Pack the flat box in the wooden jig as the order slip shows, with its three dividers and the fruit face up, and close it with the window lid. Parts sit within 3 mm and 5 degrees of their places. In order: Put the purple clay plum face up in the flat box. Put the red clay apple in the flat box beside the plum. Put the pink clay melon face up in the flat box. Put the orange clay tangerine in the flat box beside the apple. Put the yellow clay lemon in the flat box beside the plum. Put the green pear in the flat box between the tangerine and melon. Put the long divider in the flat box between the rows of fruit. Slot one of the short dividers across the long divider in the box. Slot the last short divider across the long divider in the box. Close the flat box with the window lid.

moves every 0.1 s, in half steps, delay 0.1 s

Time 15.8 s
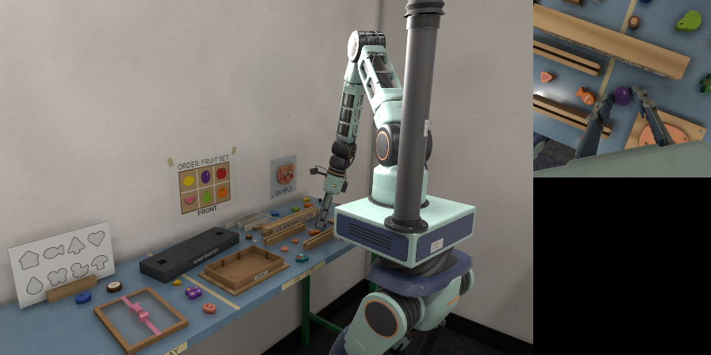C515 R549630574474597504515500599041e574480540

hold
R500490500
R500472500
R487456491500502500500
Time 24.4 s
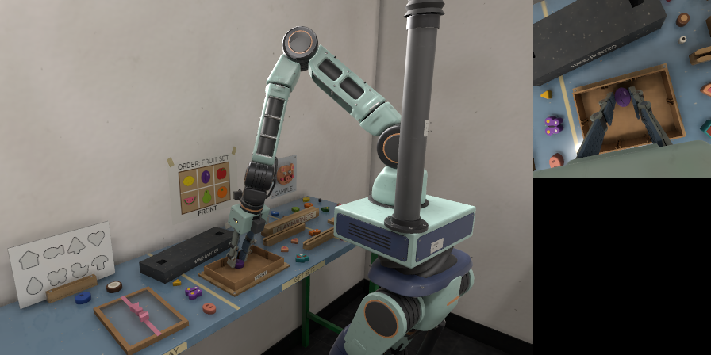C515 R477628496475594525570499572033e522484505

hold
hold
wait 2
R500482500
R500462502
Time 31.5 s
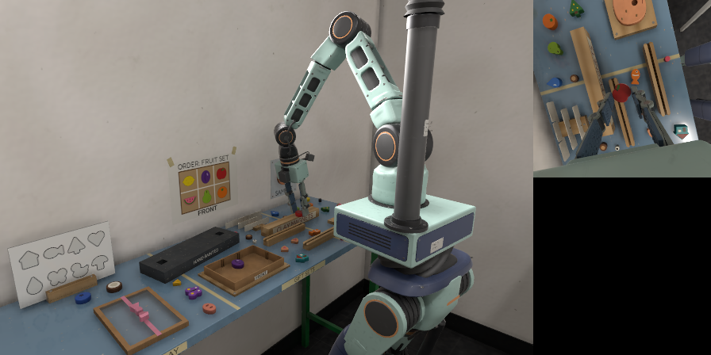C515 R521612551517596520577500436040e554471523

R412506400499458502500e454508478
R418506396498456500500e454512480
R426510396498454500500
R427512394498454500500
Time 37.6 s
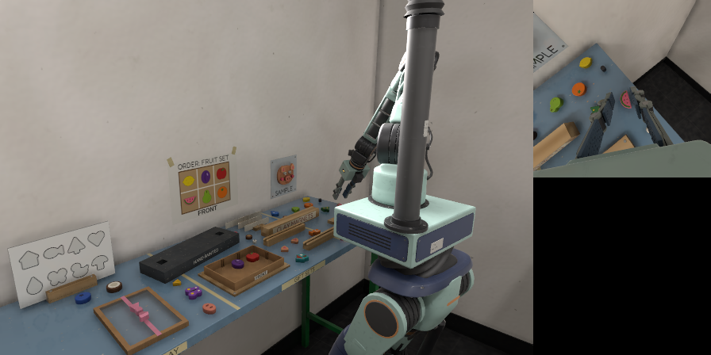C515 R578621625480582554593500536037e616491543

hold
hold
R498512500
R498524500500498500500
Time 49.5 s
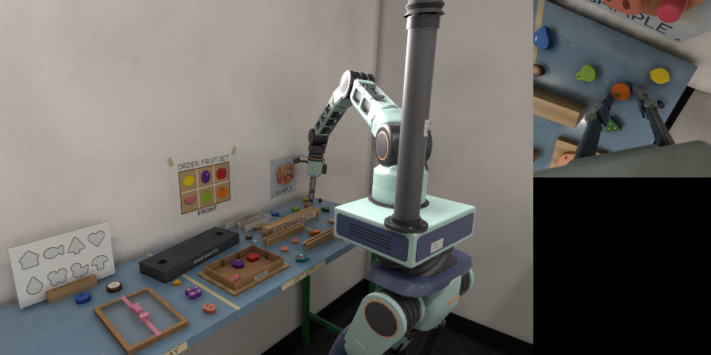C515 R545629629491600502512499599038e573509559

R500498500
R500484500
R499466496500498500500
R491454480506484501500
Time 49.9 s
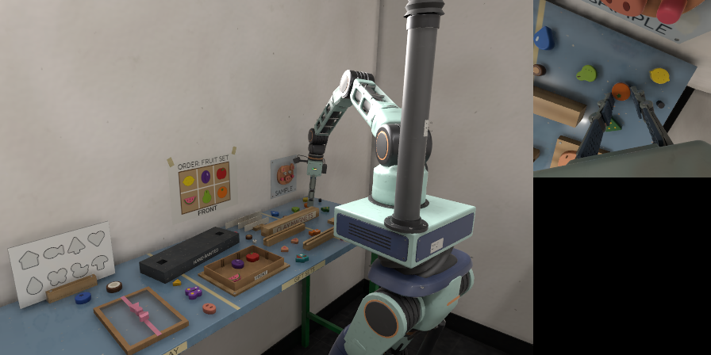C515 R545627629491600502512499599038e573506558

R480452461513468501500
R471458437521450501500
R462468419527436502500e518414444
R458476409529430499500e513424443
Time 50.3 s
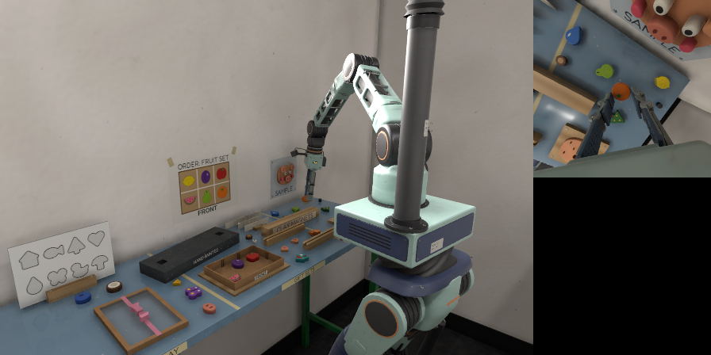C515 R540618619488599511484487598038e575489548

R457482407528430495500e499436445
R454488404527430493500
R453490400525428492500
R455492400524428490500
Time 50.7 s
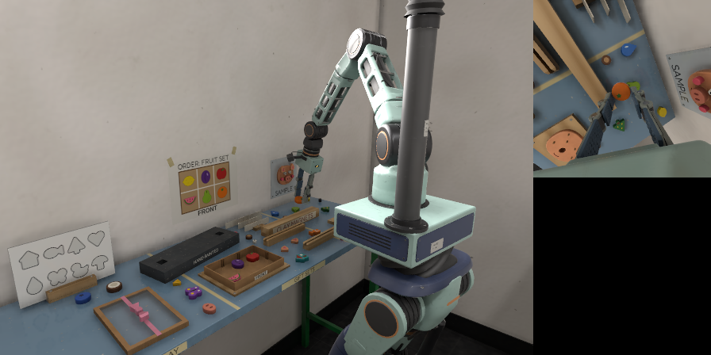C515 R532614601483596524442470576038e574478539

R453496400522428489500
R453496398515428484500
R453496398507428480500
R454498396503428477500
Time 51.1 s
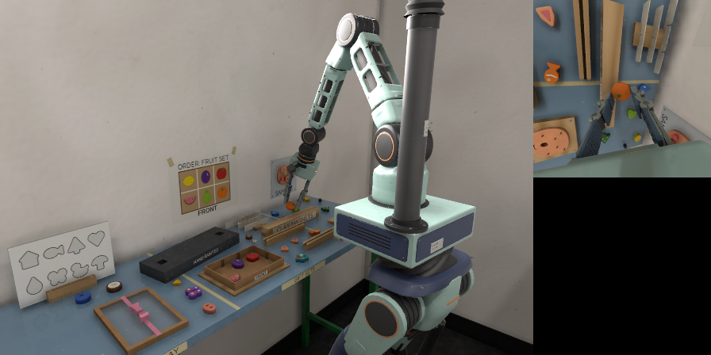C515 R521613579477593529409469528038e563470526

R454500396498428476500
R454500394496428476500
R456500395494428477500
R459502390493426479500e500510516
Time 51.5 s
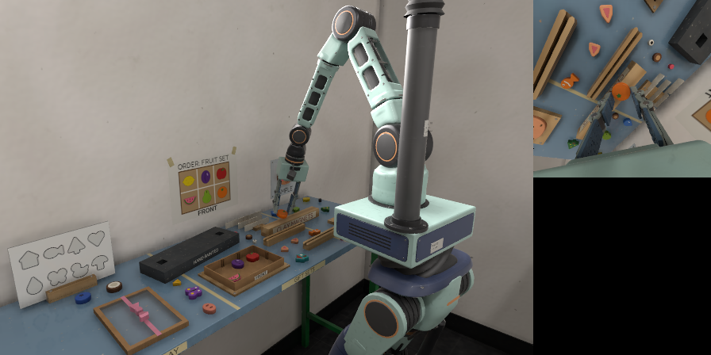C515 R510612553482597516406488469038e560468520

R461504388493426479500e493514520
R465506387493426479500
R466508383491426480500
R472510381491426481500
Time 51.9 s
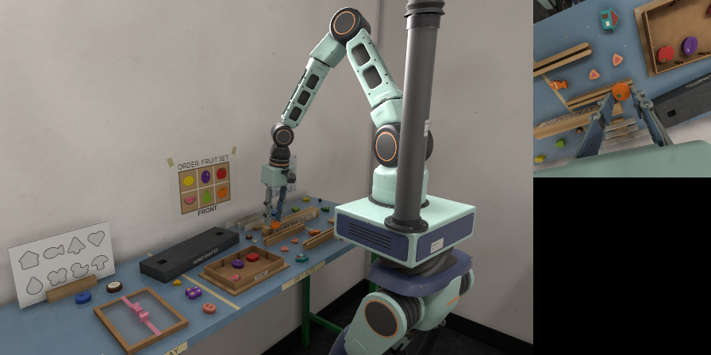C515 R502613529493600505436499423038e555471523

R476514382494428483500
R483518387494432485500
R491522401495440487500
R495524427496454491500e451532500
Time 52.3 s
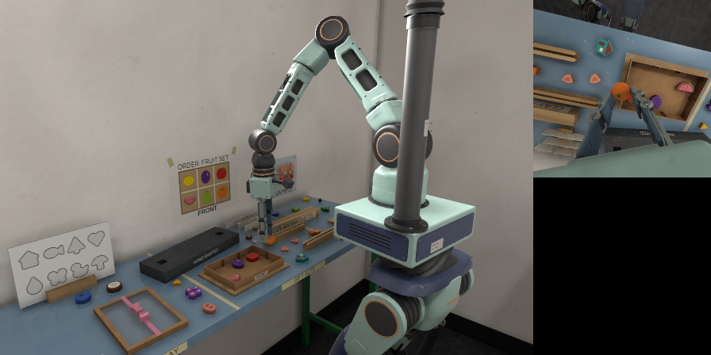C515 R497616507504600500477501403038e545476523

R496522456497472495500e464526503
R500514482500488498500e482514502
R501506496
hold
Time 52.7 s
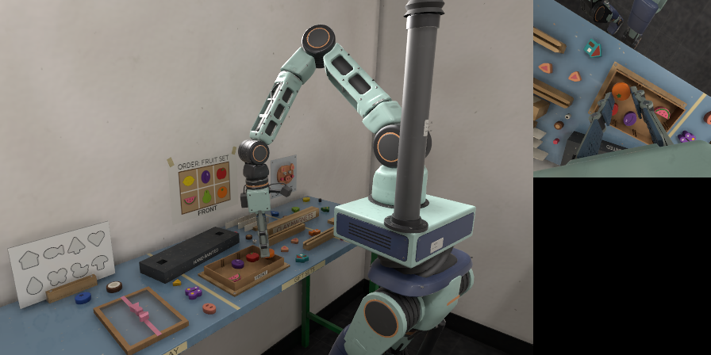C515 R496620496509600500502500400038e537481522

hold
hold
R500512500498500500500
R498524499
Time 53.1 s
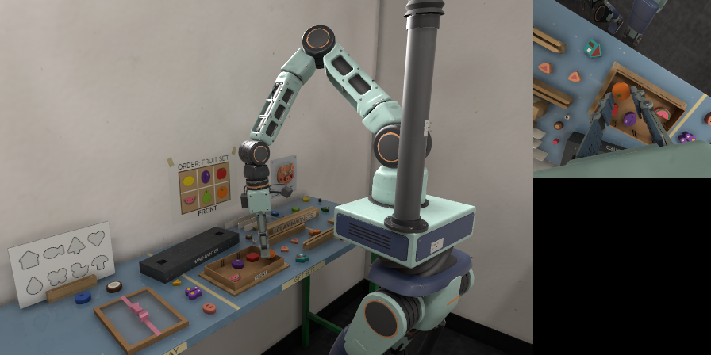C515 R497620496509600500502500400038e537481523

R498530499
R500528500
R500526502
R498520500
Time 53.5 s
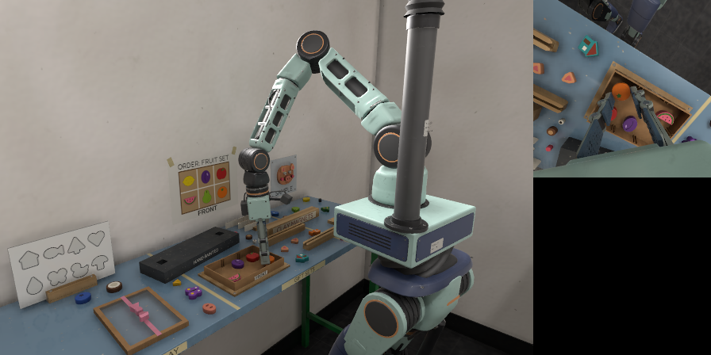C515 R496627496509600500502499400038e532486523

R500510498
R500502500500500502503
R500502500
hold
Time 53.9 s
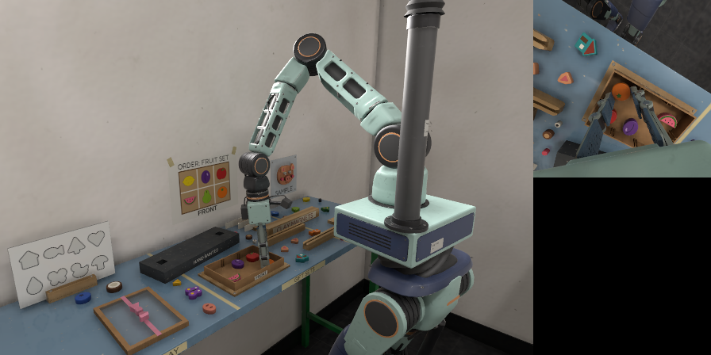C515 R496629496508600500502500400041e532486523

hold
hold
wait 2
R500482500
R500462502
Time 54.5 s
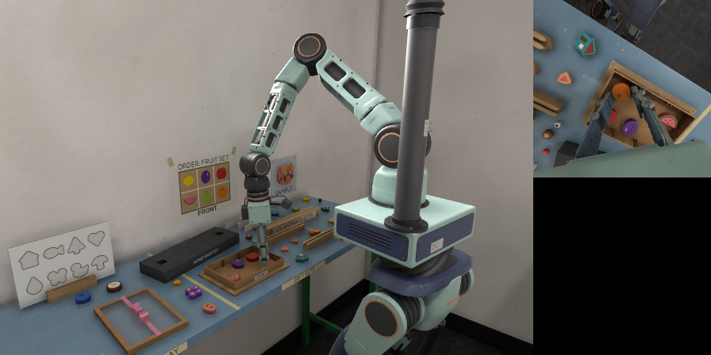C515 R496629496508600500502500400041e531486523

R503450503
R507450513500496500500
R511456545502490501500
R515462581503484505504e568476525
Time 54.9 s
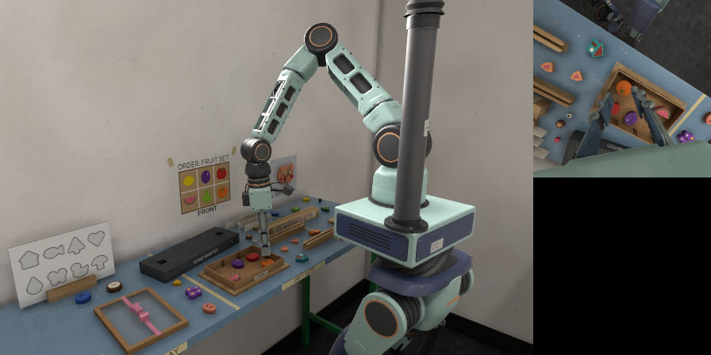C515 R498617500507600501505501400041e542478523

R518470609506478509500e578480533
R522478624508474508500e577484529
R525484632510474508500
R530488633513476509500
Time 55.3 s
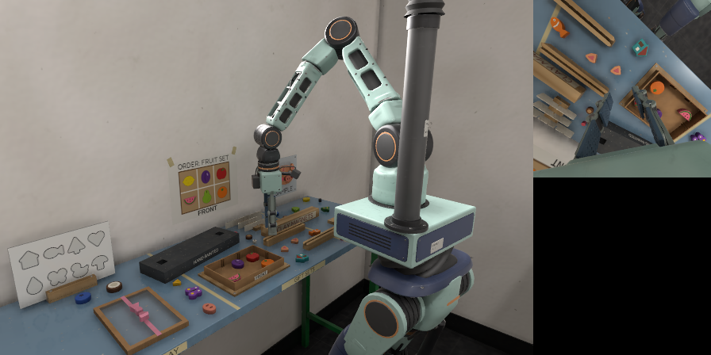C515 R502612522501600506520505402045e555475528

R536492633516474508500
R537494631518474506500
R539496628517474504500e549500515
R543498629519474504500e547504517
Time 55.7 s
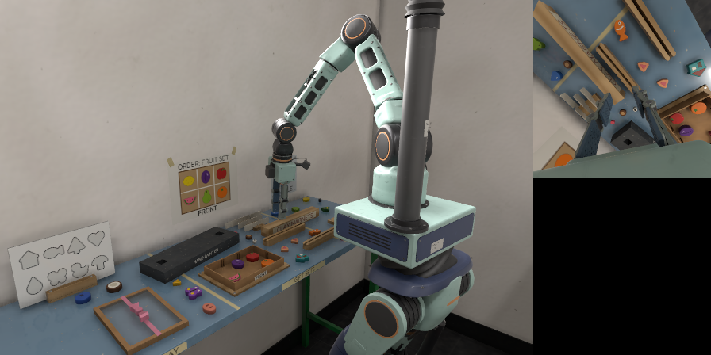C515 R511610554493598517540519410045e571474532

R547500629520474499500e542508519
R546500625518476496500
R545500627513476493500
R547502627508476490500
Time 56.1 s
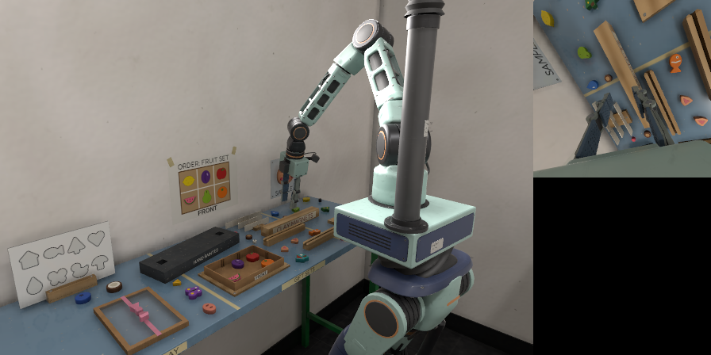C515 R520610578490596526555527421045e578476536

R547504627504476489500
R546506625499474488500e552562553
R544508625497474488500e548574556
R545512627495474489500e538584555
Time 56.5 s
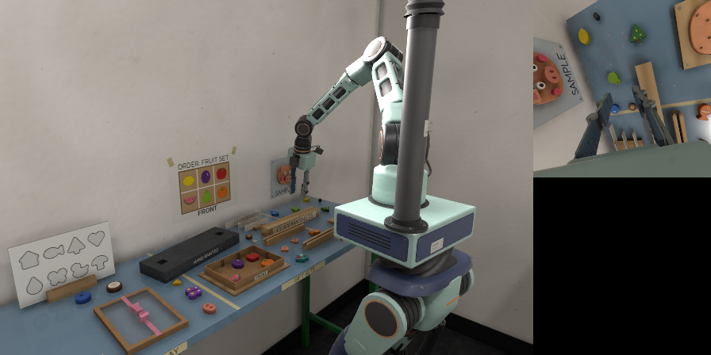C515 R531611609494597524573521434045e592491550

R543514628493474489500e523594554
R539516627491472490500
R534520617490474492500
R524524601491478496500
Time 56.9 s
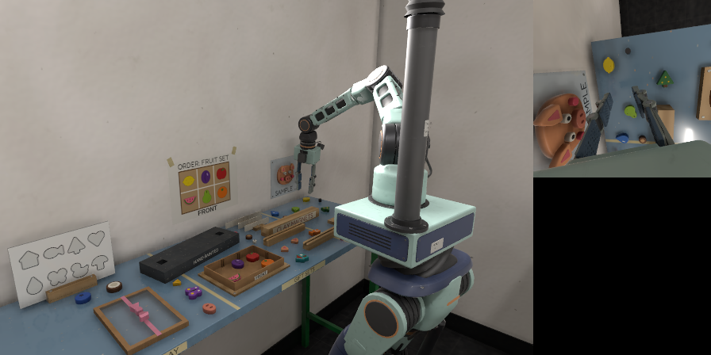C515 R540615636497599515585510449045e593513561

R512526577493484498500
R502524551498490499500
R494516528
hold
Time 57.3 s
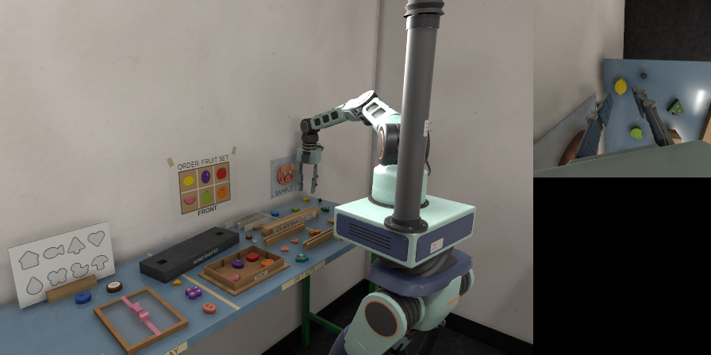C515 R542620648497599510589508456045e585528566

hold
hold
hold
R500512500
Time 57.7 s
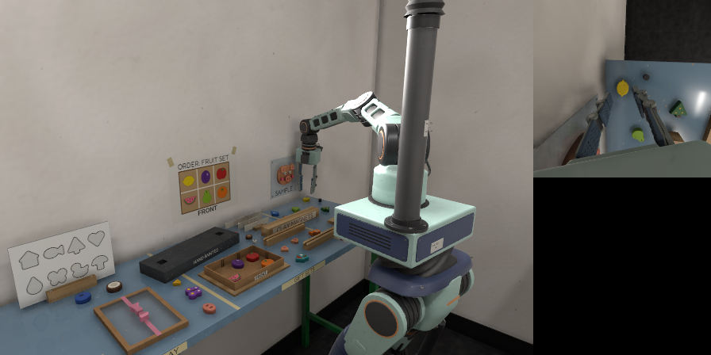C515 R542620648497599511589508456045e585528566

R500526500
R500534500
R498532500
R500526500
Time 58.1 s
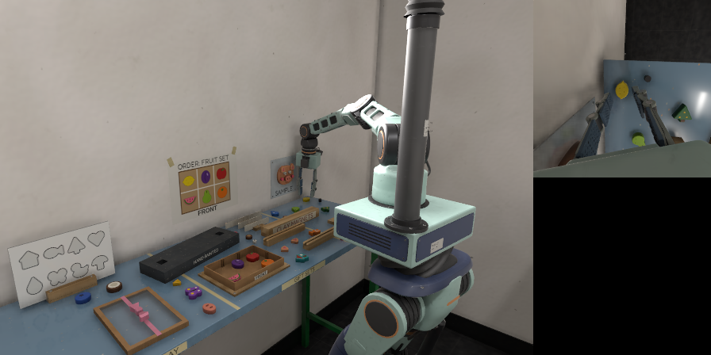C515 R542626648497599512589508456045e584531566

R500522500
R500512500
hold
hold
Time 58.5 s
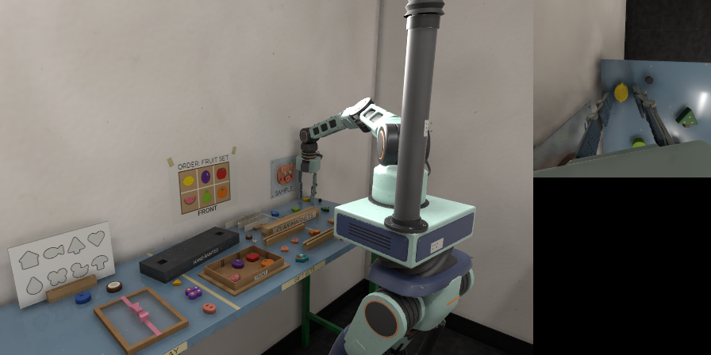C515 R542629648497599512589508456045e584533566

hold
R500500500500502500483
hold
hold
hold
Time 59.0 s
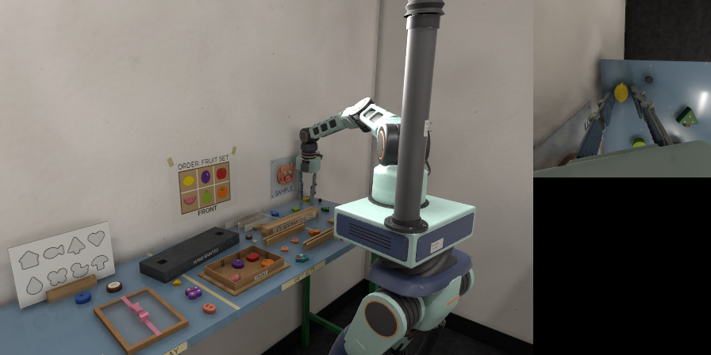C515 R542629648497599512589508455030e584533566

R500498500
R500484500
R501466496
R500456473502500500500e531452493
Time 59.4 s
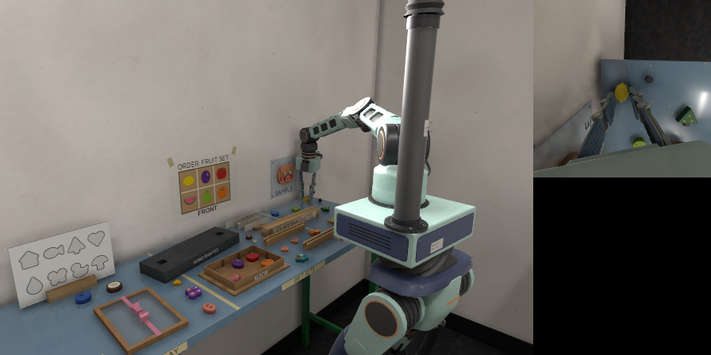C515 R542628648497599512589508455030e584532566

R496456448506498501500
R479458421509498504500
R461464398512498505500
R446474385512498505500
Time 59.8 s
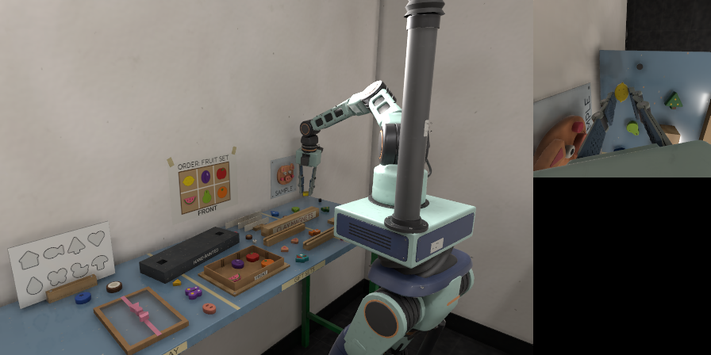C515 R540619638496599516589511456030e593516562

R441480382510498506500e495414460
R434484380508498508500e480426461
R433488382506498509500e466434463
R429492383504498507500e457444465
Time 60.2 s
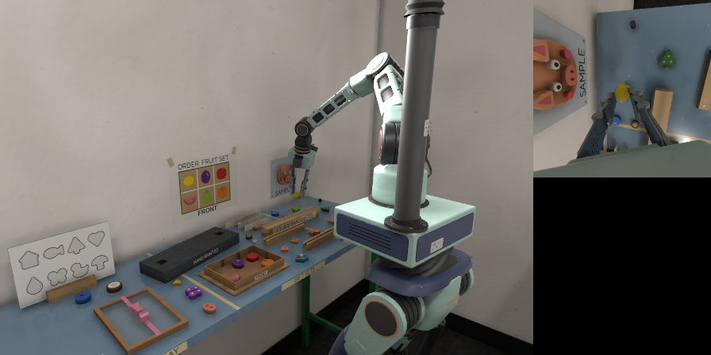C515 R526613610490596526589521459030e590492551

R429492383502498508500
R431494385500498508500
R433496382499498506500
R433498384497498505500e448474471
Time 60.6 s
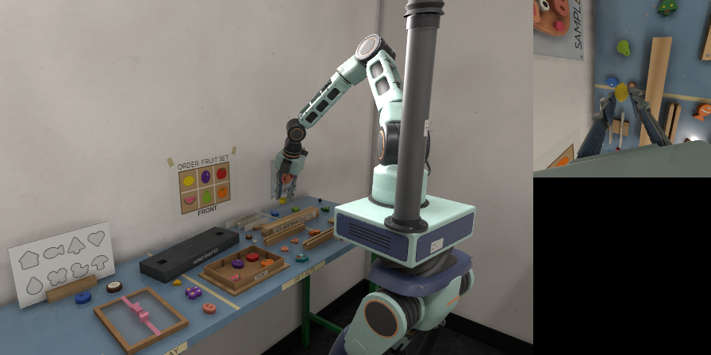C515 R512612588485595529588526460030e581484545

R433498382495496505500e451484477
R437498381493498504500e452488479
R438498379492498502500e448492480
R440500379492498502500e446498482
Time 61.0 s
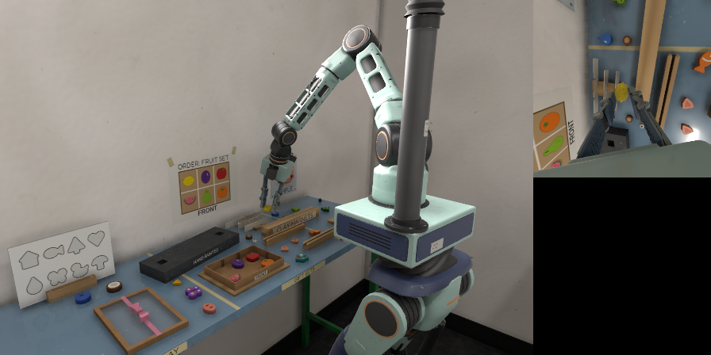C515 R498611563481595526588528461030e570479539

R442502376492498500500e445502484
R446502377491498498500e443508485
R449502374489498496500
R454504375490498492500
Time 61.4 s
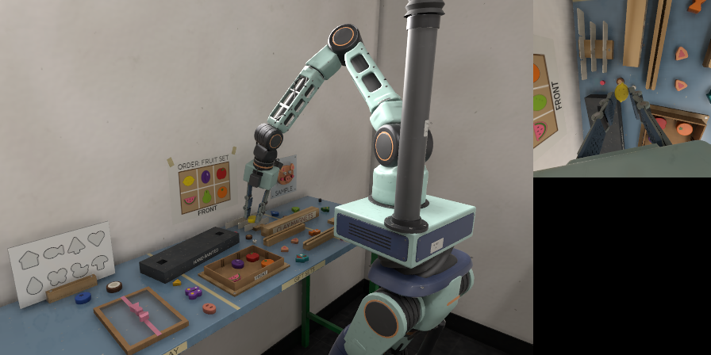C515 R485611536481596521588526461030e557479534

R456506377489500490500
R458508374489500488500e424532481
R460510374491500488500e418538476
R462514384495500487500e418542468
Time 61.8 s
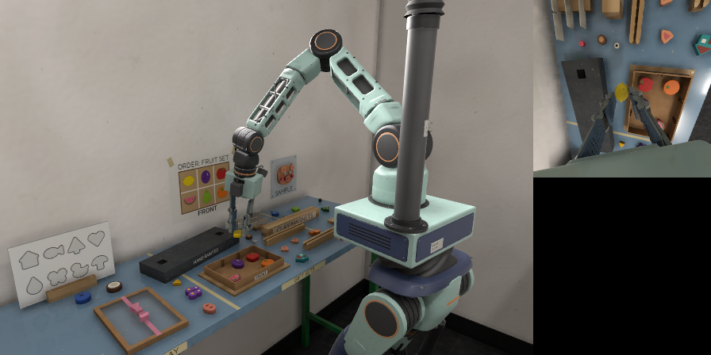C515 R476612509488598514590517460030e541484530

R465520395497500488500e421544463
R469524431498500492500
R474524467497500497500
R486514491
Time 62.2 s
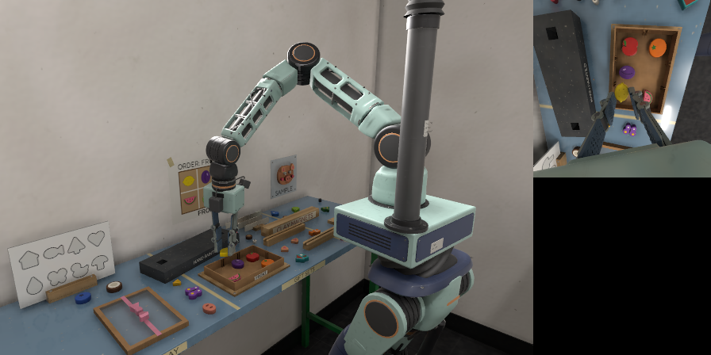C515 R467617486497599511591508459030e523495522

R496504499
hold
hold
hold
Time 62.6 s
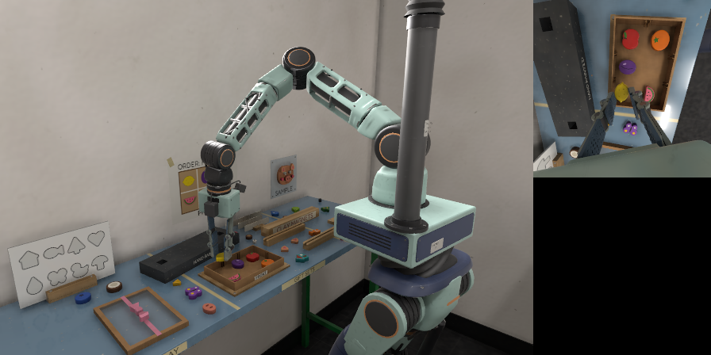C515 R466618486497599510591507459030e523495522

R497512486502498500500
R494524477
R493534481
R496538493
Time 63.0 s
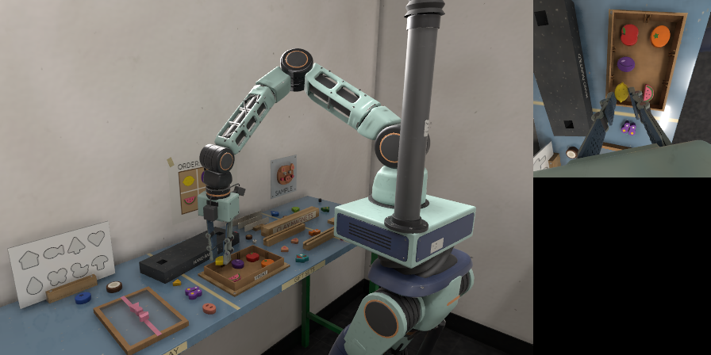C515 R465622483497599511591507460030e519498520

R500536498
R500528500
R500514502
R500504502500500500503
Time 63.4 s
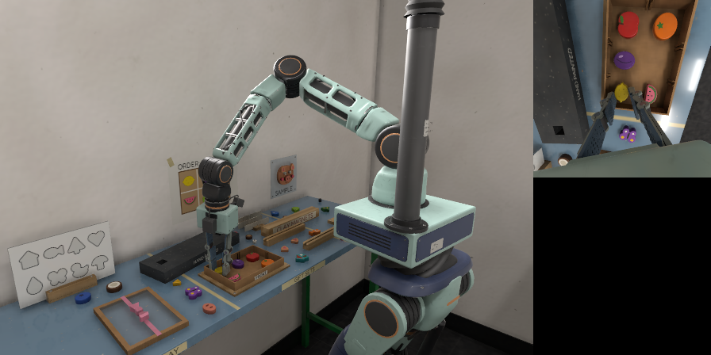C515 R465628482497599511591507460030e516501519

hold
hold
hold
hold
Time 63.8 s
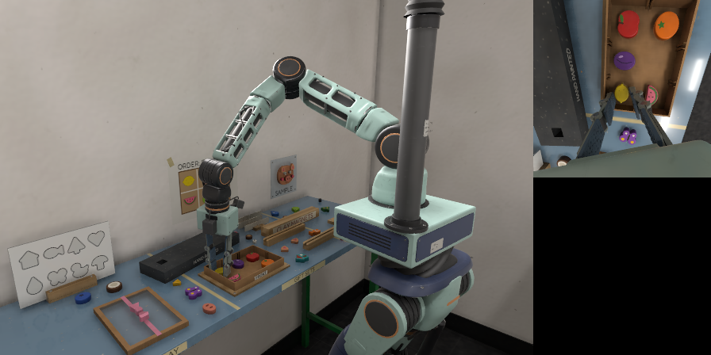C515 R465629483497599511591507460033e516502519

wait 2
R500482500
R500462500e516482506
R500448510
R502444526503500497500
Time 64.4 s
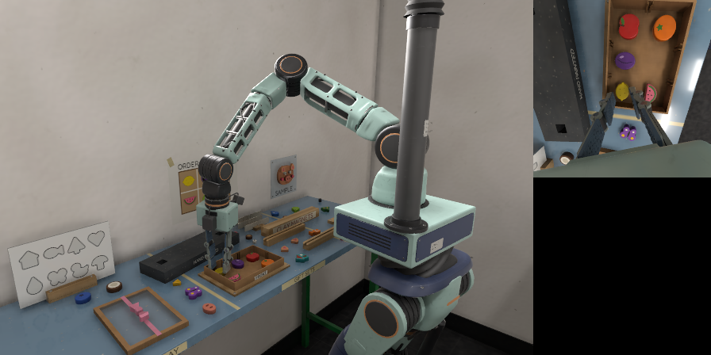C515 R465623483497599511591507460033e519498520

R506450560509496494500
R511458596515494492515
R519470623517494492500e540480530
R525480630517494492500e538486530
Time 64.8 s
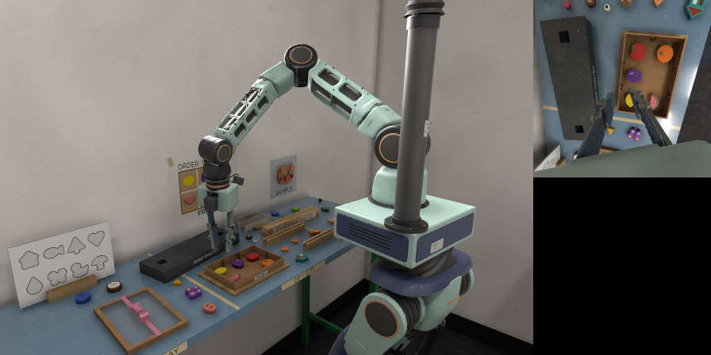C515 R466614495500599517592507463033e525493523

R530486633519496491500e535488527
R536490631520496491500
R541494628519494491500
R547496627519494491500
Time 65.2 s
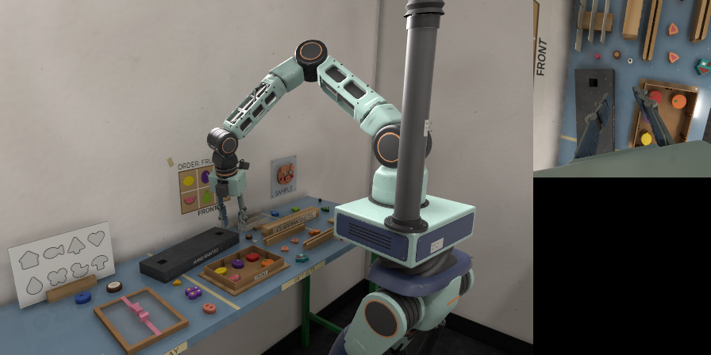C515 R474610527506595531594505468048e535489530

R551496628519494491500e536492520
R555498627519494493500e536494522
R560502621519496493500e533492519
R566502620521496493500e530494515
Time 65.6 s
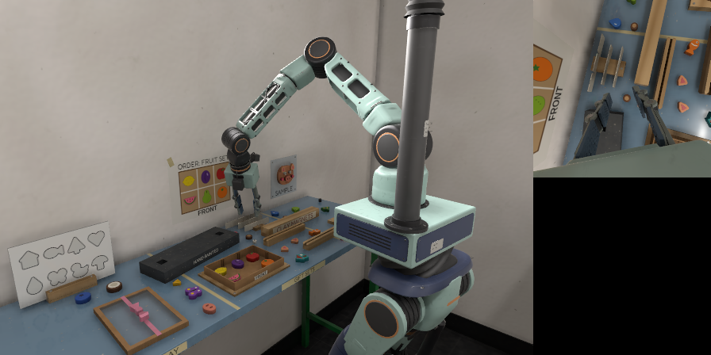C515 R486610554509589544596504472048e543487535

R567504616521494493500e528496516
R571506615519494493500e529498518
R574508612519494493500e527502518
R578510613521494493500e526508521
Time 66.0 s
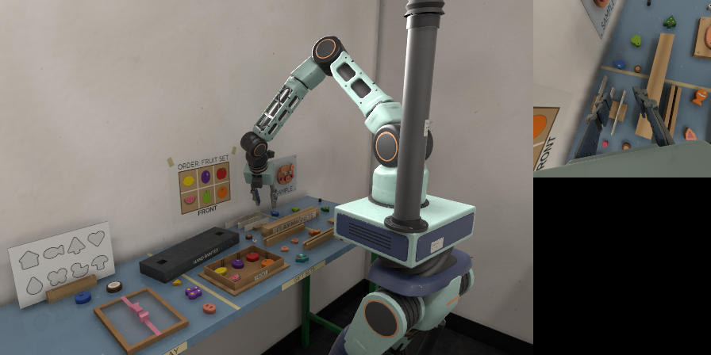C515 R501611580512582556597502477048e550487538

R577514609521496495500e524514523
R579518607523496494500e522522530
R575524597521494495500e520530532
R568528587519494495500e519536535
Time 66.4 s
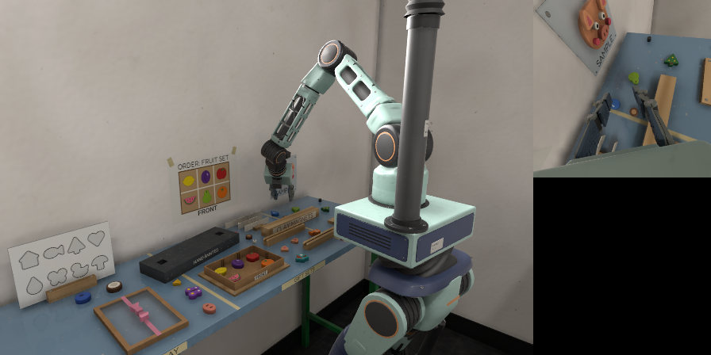C515 R518614603513571569598500481048e555491545

R547530559514496497500
R526528533510498500500
R512518514
R503506505502500500500
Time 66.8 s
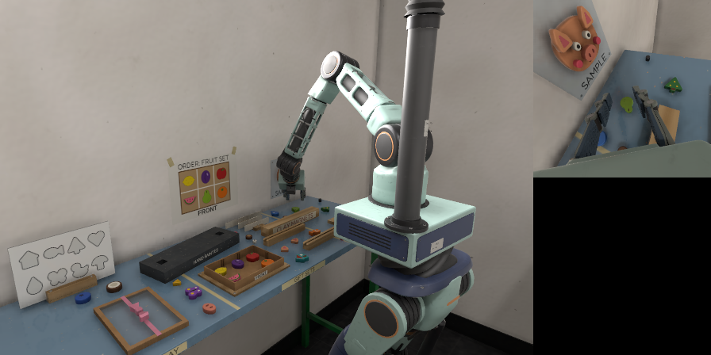C515 R528620615513564575599500483048e557497549

hold
hold
hold
R500514500
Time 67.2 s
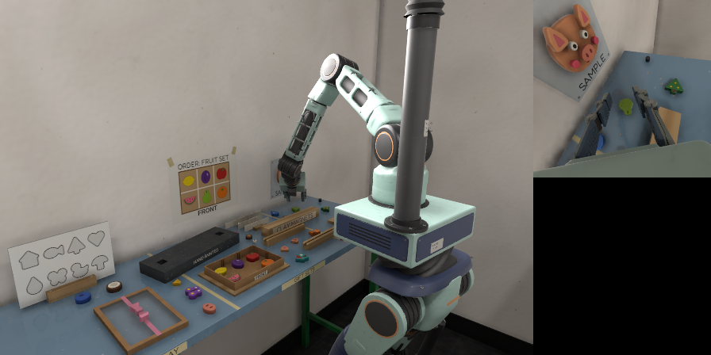C515 R528620615513564576599500483048e557497549

R500526498
R498534499
R498532500
R500528500
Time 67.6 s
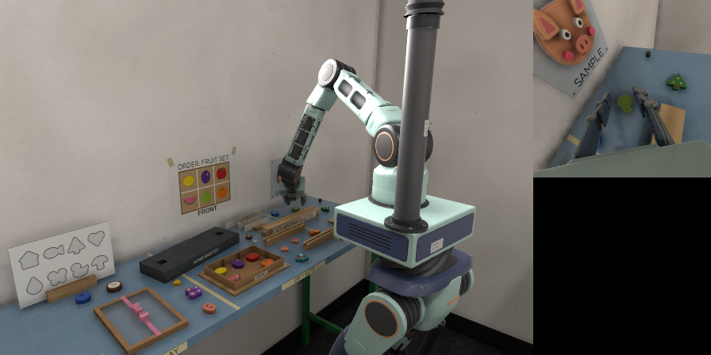C515 R528627615513564576599500483048e555503552

R500520500
hold
R500502500
hold
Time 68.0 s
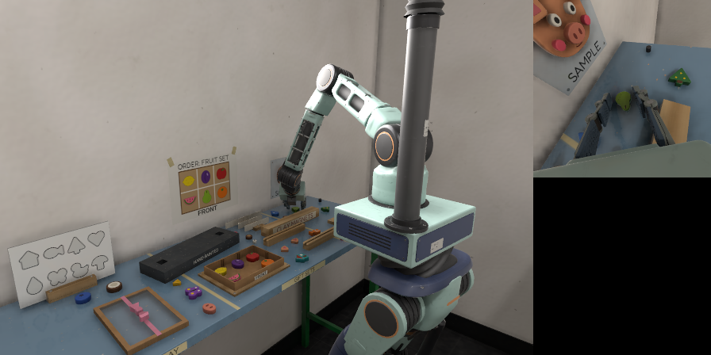C515 R528629615513564576599500483048e554505553

hold
R500500500500500500483
hold
hold
hold
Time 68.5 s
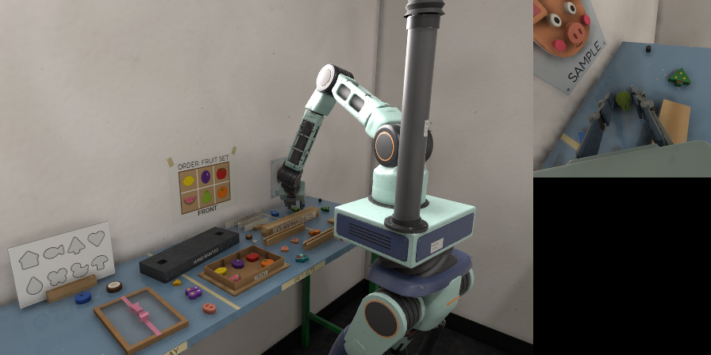C515 R528630615513564576599500483034e554505553

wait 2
R500492500
R502476500
R501460485500506500500
R496454464500516500500e494464477
